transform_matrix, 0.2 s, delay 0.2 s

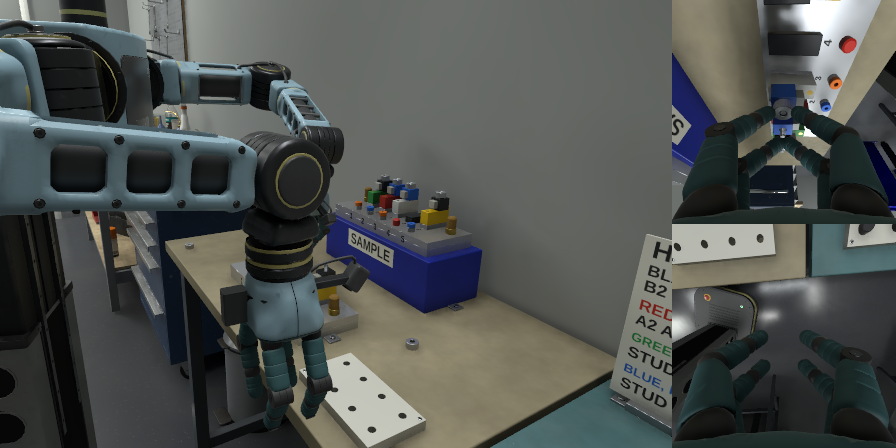R 297 -405 990, 0 0 -100, 27 -96 0, 32, tips 19 -24 131, 19 24 131, -19 24 131, -19 -24 131. L 380 99 970, -13 34 -93, -94 -35 1, 15, tips 19 15 130, 19 -17 131, -19 -6 128, -19 6 128. Base. Camera 264 -788 1288, 20 93 -30, 98 -21 2
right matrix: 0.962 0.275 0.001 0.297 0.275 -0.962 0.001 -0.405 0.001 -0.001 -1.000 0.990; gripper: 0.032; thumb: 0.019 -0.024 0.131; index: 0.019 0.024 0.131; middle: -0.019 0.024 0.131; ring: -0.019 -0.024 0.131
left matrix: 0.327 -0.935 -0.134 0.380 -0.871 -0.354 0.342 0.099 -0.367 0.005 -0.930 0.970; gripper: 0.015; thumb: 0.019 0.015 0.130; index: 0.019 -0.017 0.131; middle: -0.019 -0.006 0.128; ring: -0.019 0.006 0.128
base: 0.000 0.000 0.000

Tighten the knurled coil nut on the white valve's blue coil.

right matrix: 0.961 0.275 0.002 0.297 0.275 -0.961 0.001 -0.404 0.002 0.000 -1.000 0.990; gripper: 0.031; middle: -0.019 0.023 0.131
left matrix: -0.611 -0.751 0.250 0.394 -0.696 0.660 0.282 0.098 -0.377 -0.002 -0.926 0.970; gripper: 0.000; thumb: 0.018 0.012 0.129; index: 0.020 -0.006 0.127
